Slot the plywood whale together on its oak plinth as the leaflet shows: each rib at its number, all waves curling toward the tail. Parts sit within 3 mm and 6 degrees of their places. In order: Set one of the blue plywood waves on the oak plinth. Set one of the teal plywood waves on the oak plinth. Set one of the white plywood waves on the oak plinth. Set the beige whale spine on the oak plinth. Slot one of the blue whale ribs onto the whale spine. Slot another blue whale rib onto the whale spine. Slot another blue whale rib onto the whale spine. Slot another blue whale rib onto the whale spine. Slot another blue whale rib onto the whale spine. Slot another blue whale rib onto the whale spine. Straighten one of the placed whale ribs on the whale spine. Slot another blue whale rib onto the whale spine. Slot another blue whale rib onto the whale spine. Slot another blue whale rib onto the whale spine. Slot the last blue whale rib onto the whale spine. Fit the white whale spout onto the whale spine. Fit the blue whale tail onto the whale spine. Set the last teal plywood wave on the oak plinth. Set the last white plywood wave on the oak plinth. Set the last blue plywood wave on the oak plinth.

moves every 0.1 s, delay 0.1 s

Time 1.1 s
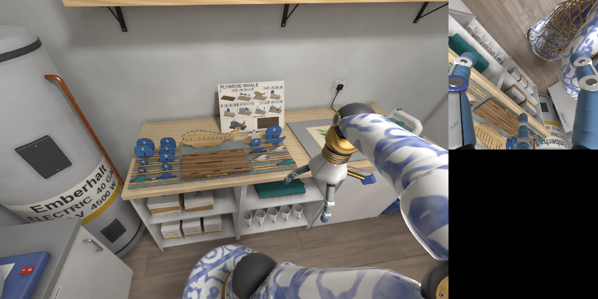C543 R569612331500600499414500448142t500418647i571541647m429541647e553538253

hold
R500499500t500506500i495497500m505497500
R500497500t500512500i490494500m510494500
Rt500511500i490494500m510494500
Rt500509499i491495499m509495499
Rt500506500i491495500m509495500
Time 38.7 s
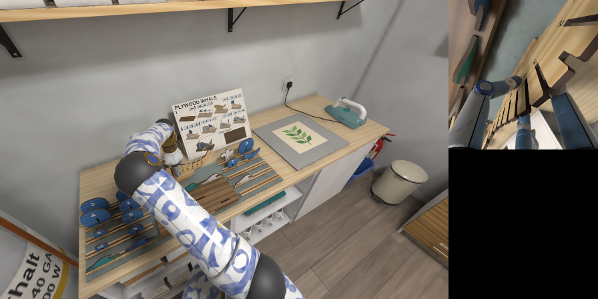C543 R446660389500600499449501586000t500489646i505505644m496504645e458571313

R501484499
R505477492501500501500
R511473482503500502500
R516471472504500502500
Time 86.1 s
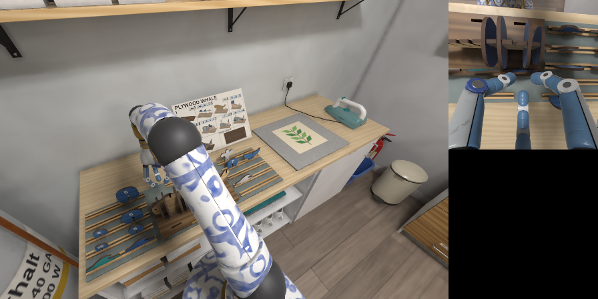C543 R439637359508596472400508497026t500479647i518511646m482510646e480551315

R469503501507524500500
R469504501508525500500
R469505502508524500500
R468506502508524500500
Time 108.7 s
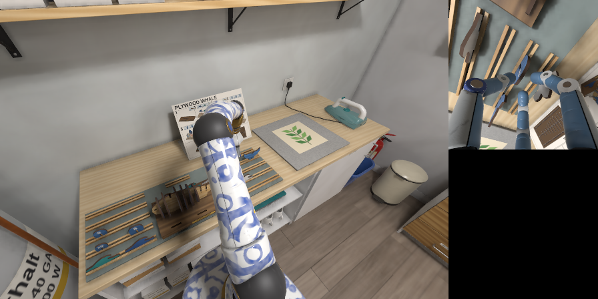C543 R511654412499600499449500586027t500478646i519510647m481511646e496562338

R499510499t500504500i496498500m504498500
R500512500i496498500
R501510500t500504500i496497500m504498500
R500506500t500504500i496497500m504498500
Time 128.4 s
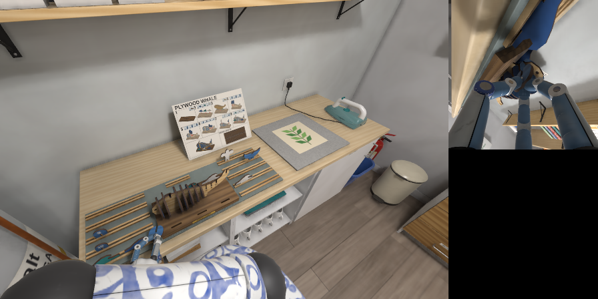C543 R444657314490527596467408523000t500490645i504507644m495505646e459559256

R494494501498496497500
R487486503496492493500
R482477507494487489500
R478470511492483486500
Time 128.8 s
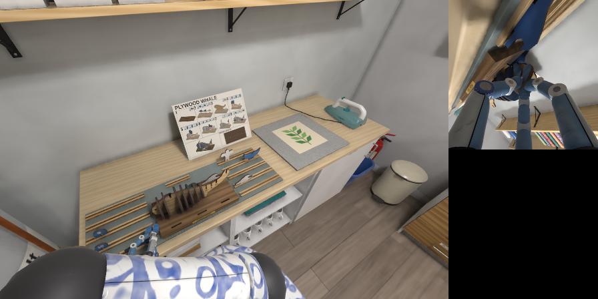C543 R439652315483534593456413523000t500490645i504507644m495505646e466551261

R481465517491481484500
R488464522491481484500
R495464526491480484500
R502466530492480484500
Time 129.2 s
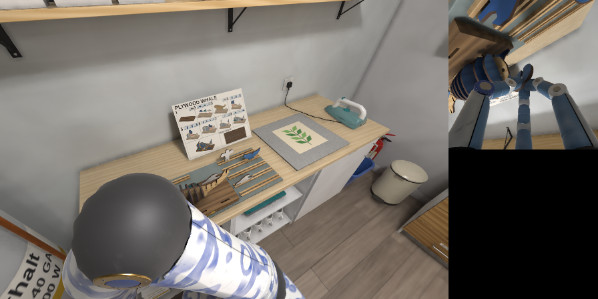C543 R432640321471549582434428519000t500490645i504506644m495505646e483538270

R510469532492480483500
R516474533492481484500
R519479530492482485500
R520484527493484486500
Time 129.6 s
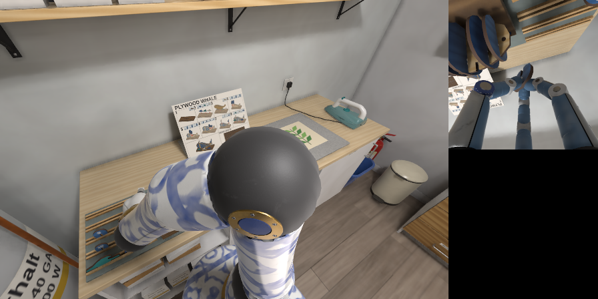C543 R438627336463568563413450503000t500490645i504506644m495505646e517529277

R521488525493485487500
R523490525493485488500e524501506
R524492524494485488500e523502514
R528496524493483486500
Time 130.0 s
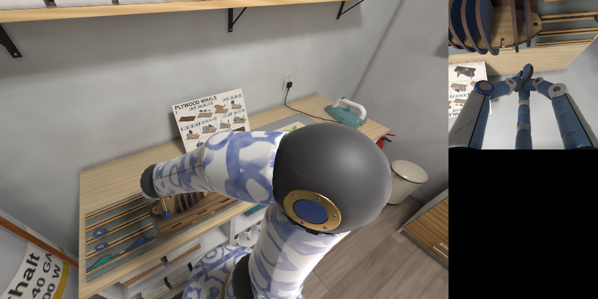C543 R446624345464579550407464490000t500490645i504506644m495505646e526529278

R534500525492481484500
R537504524491480483500
R537507523491480483500e506504525
R537509521491480483500e509507530
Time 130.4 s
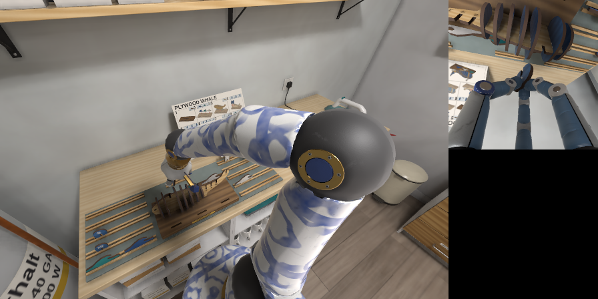C543 R460624355472591531407482467000t500490645i504506644m495505646e533530287

R539512519491481482500e512511535
R539514517492481482500e512513536
R538516515493481483500
R528517510495487487500
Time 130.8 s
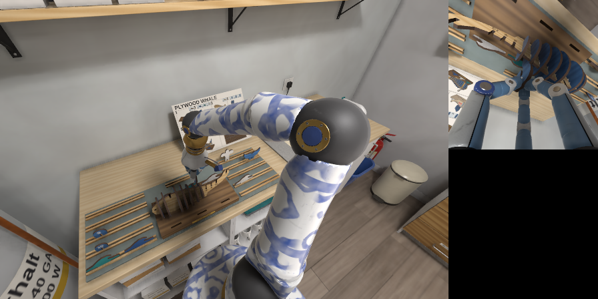C543 R478631363490599511420499440000t500490645i504506644m495505646e539536305

R517516505497493492500
R508510502499497496500
R503503501500499498500
hold
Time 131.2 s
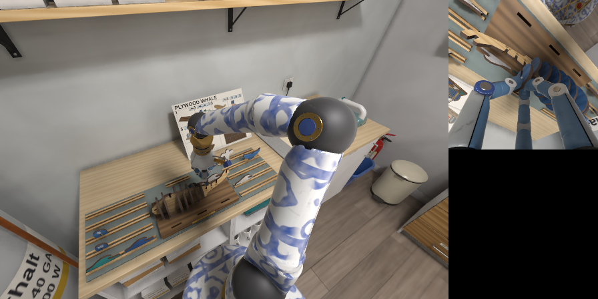C543 R483635364497600507425502434000t500490645i504506644m495505646e540539311

hold
hold
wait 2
R500503500500501500500
R500507500500502501500
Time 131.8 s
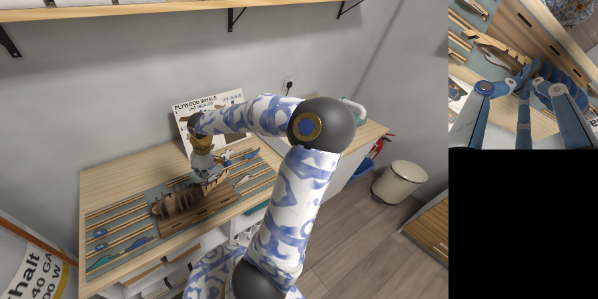C543 R483635364497600507424503435000t500490645i504506644m495505646e540538310

R500511500500502501500
R500513500
R499516500
R500519500
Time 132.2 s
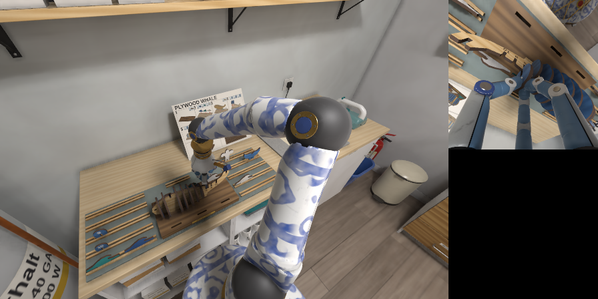C543 R483640364497600507423502436000t500490645i504506644m495505646e540540313

R500516500
R500511500
hold
R500502500
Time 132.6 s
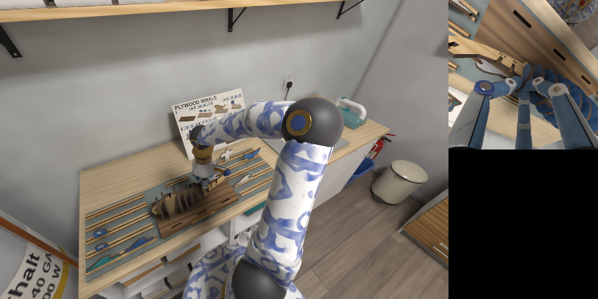C543 R482646364496600507423502436000t500490645i504506644m495505646e540542317

R500500500
hold
Rt500522486i475482477m528482474
Rt500508496i490493494m511493493
Rt500499500i501500500m499500500
Rt500499500i501500500m499500500
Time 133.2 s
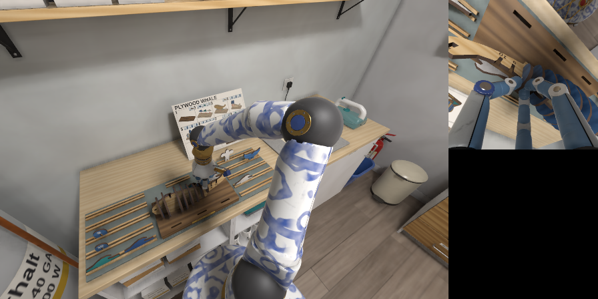C543 R482646364496600507423502436002t500489645i505507645m494505646e540542317

Rt500499499i501500499m499501499
Rt500499499i501501499m499501499
Rt500495500i505502500m494503500
Rt500492501i508502501m491504501
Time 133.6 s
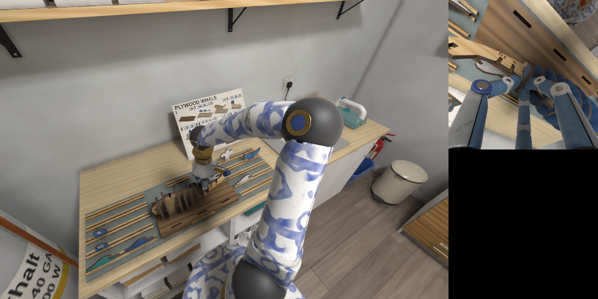C543 R482646364496600507423502436007t500486645i507508645m492506646e540542317

Ri508501502m491504501
Rt500498501i506501502
Rm497501500
Ri502500500m499500500
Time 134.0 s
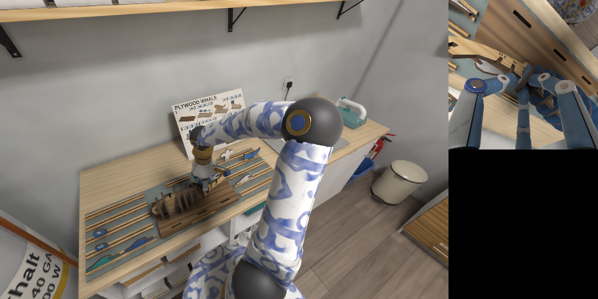C543 R482646364496600507423502436022t500479646i515510646m484510647e540542317

hold
hold
Rt500498500i503501500m498501500
R500499500
R500498500
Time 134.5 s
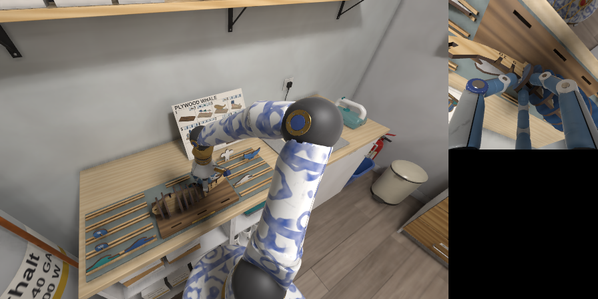C543 R482646364496600507423502436025t500479646i518510646m482511647e540542317

R500497500
R500497500
hold
R501498500
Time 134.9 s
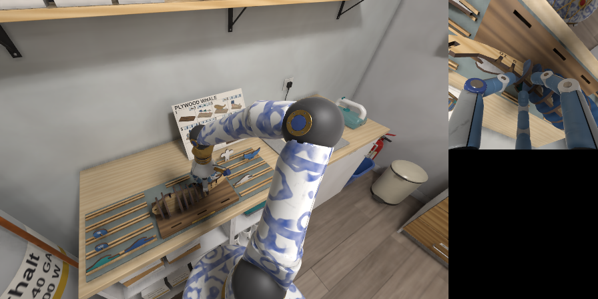C543 R482645364496600508423502436028t500478646i519511646m481511647e540541316

hold
R500499500
hold
hold
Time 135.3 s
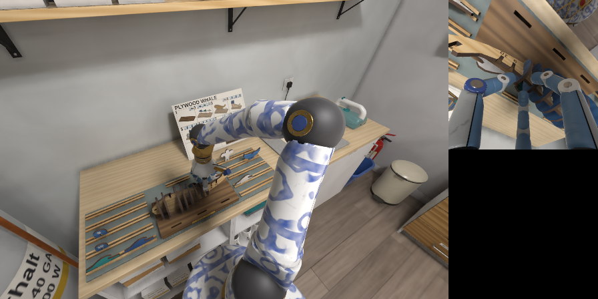C543 R482645364496600508423502436028t500478646i519511646m481511647e540541316

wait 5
R500500499
hold
hold
hold
R496493498500503500500t500501500i499500500m501499500
R490485495500506500500e490492491
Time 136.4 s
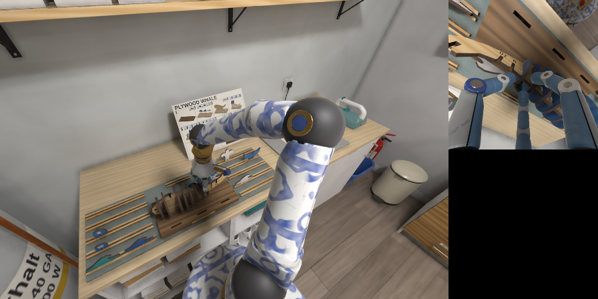C543 R482645364496600507423502436028t500478646i519511646m481511647e540541316

R476480490499513500500e481490490
R463479486498519501500e474492493
R454483482498523501500
R451487480498524500500
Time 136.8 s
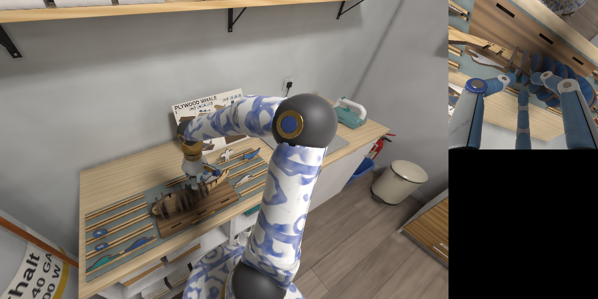C543 R471637359498600507411501455026t500479646i518511646m482510647e529537312

R448492479498525500500
R448497479498525501500
R448501479499525501500
R449504479499525501500e470515522
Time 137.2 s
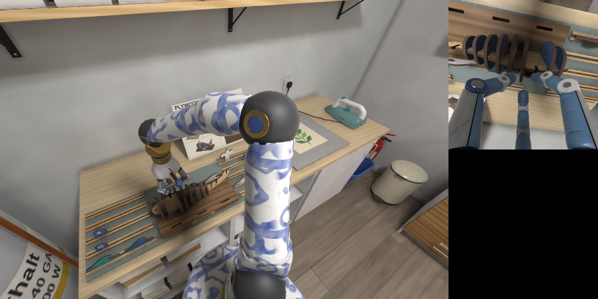C543 R449634349500600505400501490026t500479646i518511646m482510647e515539316

R449507479499525501500e471522529
R449510480499525501500e469526529
R451512480499524501500e466529526
R454514480499523501500e470548540
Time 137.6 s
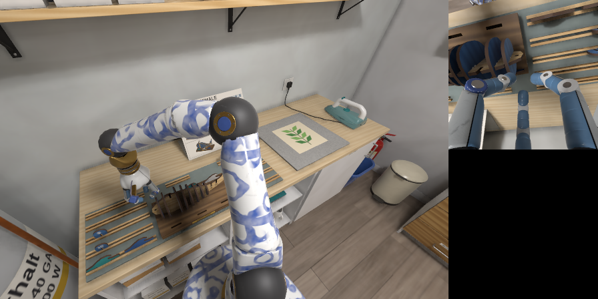C543 R427637340502600503404501527026t500479646i518511646m482510647e501551328

R463513483499519501500e478573556
R476509491500513501500e485591557
R490503499500507502500e492571537
R498501503e499533515
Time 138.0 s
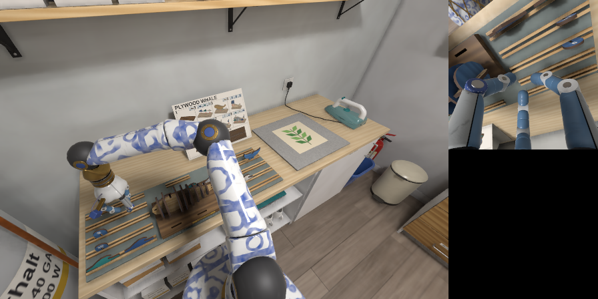C543 R414641334503600502412502547026t500479646i518511646m482510647e493575345

R501499502501501501500e501508504
hold
hold
hold
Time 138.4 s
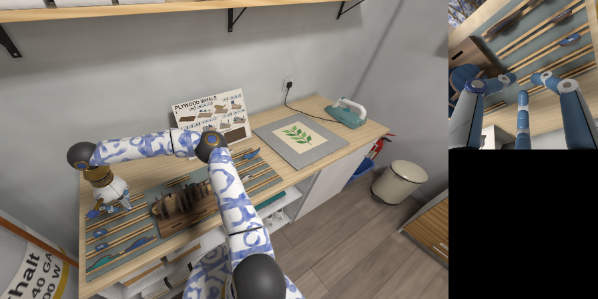C543 R414642335501600502413500550026t500479646i518511646m482510647e493584349

R501498500
R503492502500500501500
R507482504499500502500e513486498
R511472505499501504500e520476496
R516464505499501505500e527469493
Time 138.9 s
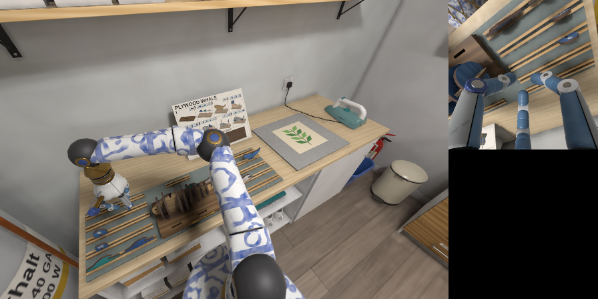C543 R416636336499600501414498550026t500479646i518511646m482510647e498578348

R519457504499501505500e532464488
R523452501499500505500e535460482
R525449495500500506500e538455474
R526449489500501505500e538453465
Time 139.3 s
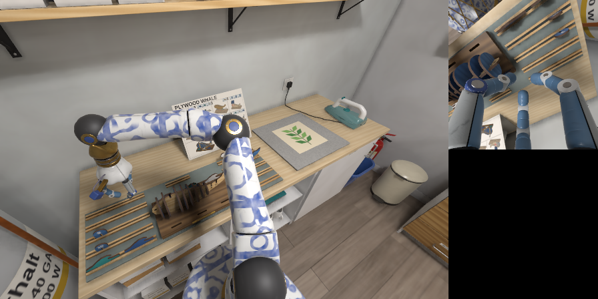C543 R423620337492600501414493551026t500479646i518511646m482510647e509566344

R526453483501501504500e534452456
R523460477501501503500e529454448
R519469472501501501500e520458441
R513479468501502500500e510462435
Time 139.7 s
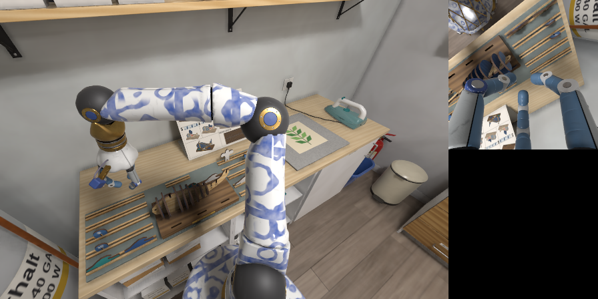C543 R433601330485599503416485552026t500479646i518511646m482510647e524546326

R506491468500503498500e499468433
R501504471499504497500e487475434
R496514475499505496500e478482437
R494523480499507495500e469489443
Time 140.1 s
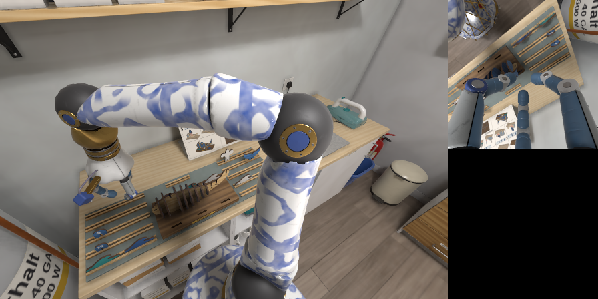C543 R437597318486599504418486556026t500479646i518511646m482510647e525532298

R492530486498508495500e464495452
R492534493497508496500e462500461
R493535498497508496500e462504470
R495535502498508496500e464507479
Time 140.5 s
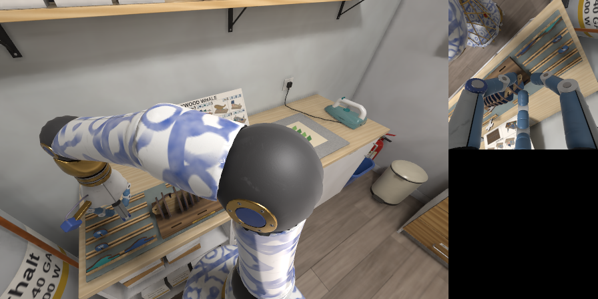C543 R434611311495600503425494566026t500479646i518511646m482510647e506530273

R497531504498507497500e469508485
R498525505499505498500
R500518504499504499500
R500512503499503500500
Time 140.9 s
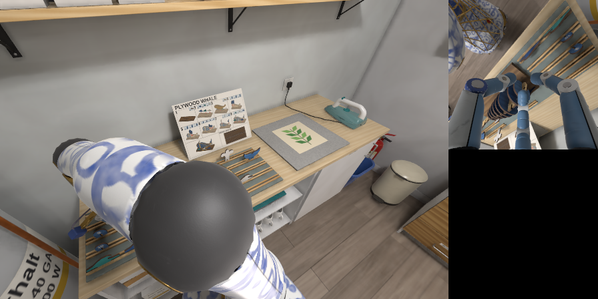C543 R433623313500600501431500573026t500479646i518511646m482510647e495533268

hold
hold
hold
hold
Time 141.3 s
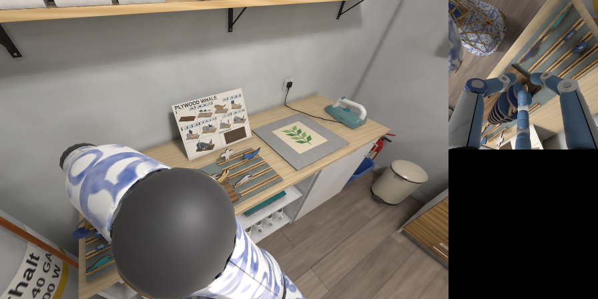C543 R433625313500600500433500574026t500479646i518511646m482510647e494533268

R494498501
R487498503500501499500
R476506506500503499500
R466516509500504500500
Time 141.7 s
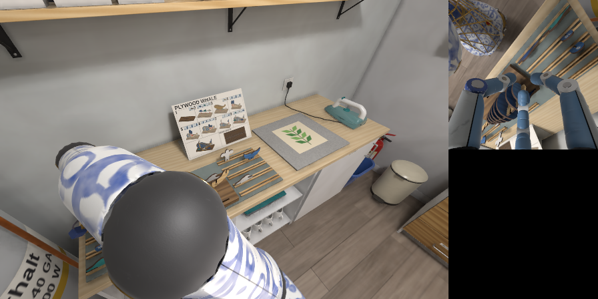C543 R429625314501600500434501575026t500479646i518511646m482510647e487536267

R460525510500505500500
R459529510500505500500
R459530510500505501500
R460531510500505501500
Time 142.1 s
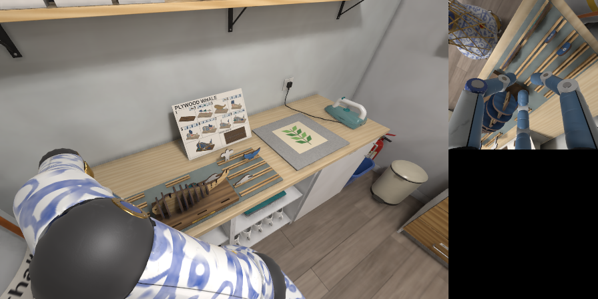C543 R412636318502600499439502580026t500479646i518511646m482510647e467548268

R460532510500505501500
R461533510500505501500
R464532509500505501500e470537511
R468530508500504501500
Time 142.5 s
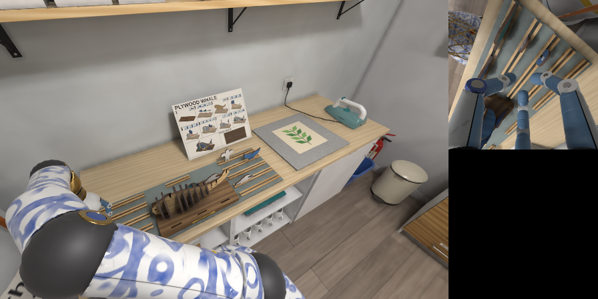C543 R395650321503600499446503584026t500479646i518511646m482510647e452564273

R478524505501503502500
R488518503
R495509501
hold
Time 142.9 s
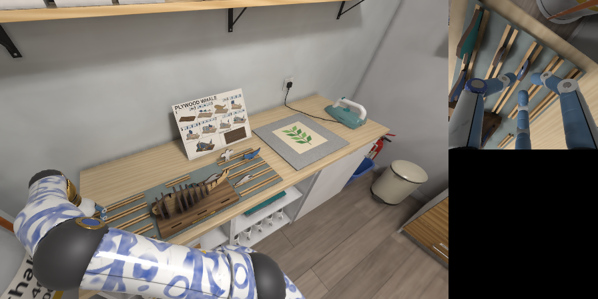C543 R387659323502600499449502586026t500479646i518511646m482510647e447572276

hold
hold
R501504500500501500500t500502500i498498500m502499500
R501509500t500504500i496497500m504498500
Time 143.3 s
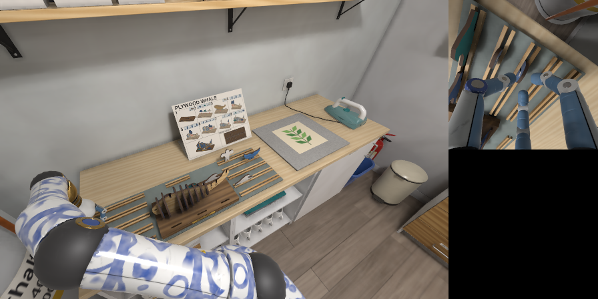C543 R387660323501600499449501586026t500479646i518511646m482510647e447572276

R500512500t500505500m504498500
R500510500t500505500i496498500m504498500
R500506500t500505500i496498500m504497500
Rt500505500i496498500m504497500
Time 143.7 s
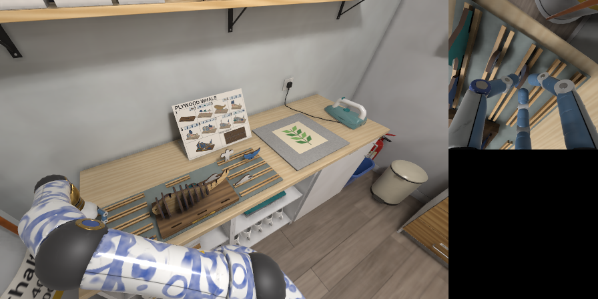C543 R387664323501600499449501586015t500485646i514508647m486508647e446574276

Rt500505500i496497500m505497500
Rt500499500i496497500m501500500
Ri495497500
Ri495496499
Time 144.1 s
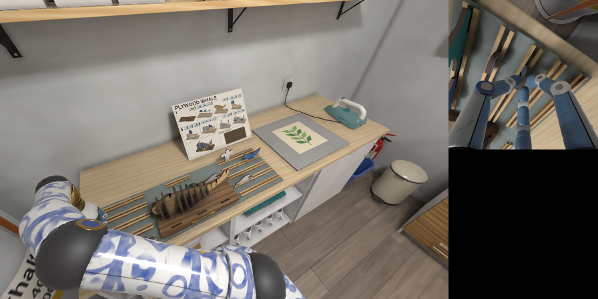C543 R387664323501600499449501586009t500486647i510506647m489507647e446574276

Rt500509496i493495495m509494495
Rt500522488i480487483m524486483
Rt500531480i470481470m533480470
Rt500532477i468479467m533479466
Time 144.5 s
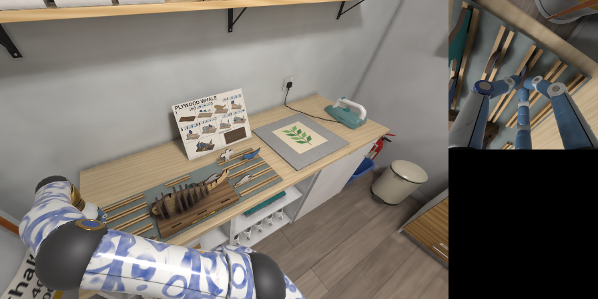C543 R387664323501600499449501586002t500488646i505505645m494505645e446574276

Rt500531478i468480466
Rt500530478
R501498500m531479467
R501491500
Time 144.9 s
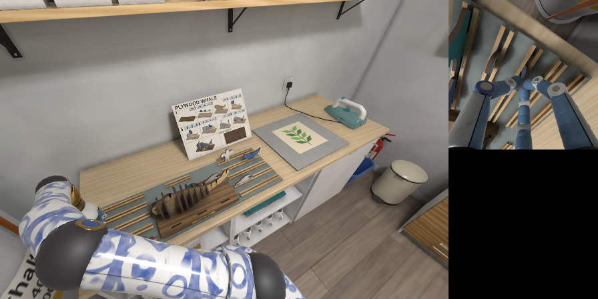C543 R387664323501600499449501586000t500489646i505505645m495505644e446574276

R502483501500499500500
R508474503500494500500
R516467507500489500500
R526463511500485500500e519472500
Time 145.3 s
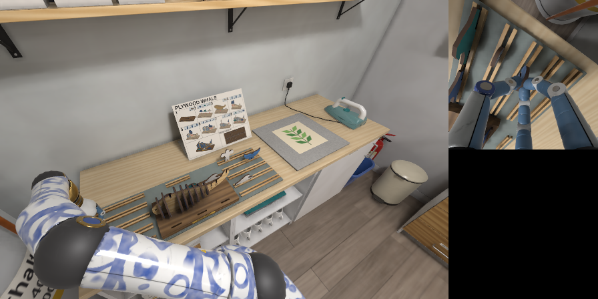C543 R390656324501600499444501583000t500489646i505505645m495505644e451567276

R533463514500482499500e522471501
R537465515500480499500e525470503
R540468517500480499500
R542472518500480499500
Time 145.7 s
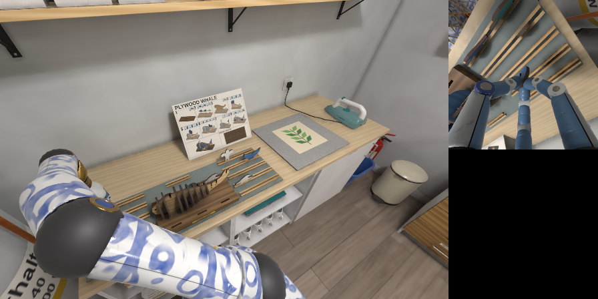C543 R403640330501600500424501565000t500489645i505505645m495505644e461553277

R544475519500480499500
R545478519500481499500
R546481520500481499500
R547484521500480499500e528482507
